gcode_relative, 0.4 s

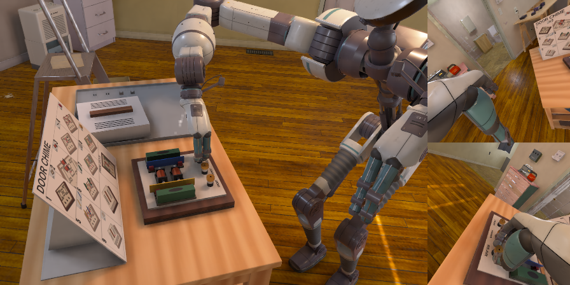R 625 -236 66, -1 -2 -100, 51 86 -2, 13, tips 21 41 152, 34 75 154, 9 75 154. L 617 291 294, 0 0 -100, -100 -9 0, 119, tips 22 14 152, 30 -130 154, 6 -130 154. Base. Camera 1180 470 732, -54 -62 -57, -78 63 5

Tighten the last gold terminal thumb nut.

T1 G91 G1 X-0.7 Y1.0 Z0.2 A-0.2 B-0.1 C-27.1 S0.1
T1 M100 (thumb) 0.4 -1.7 1.0
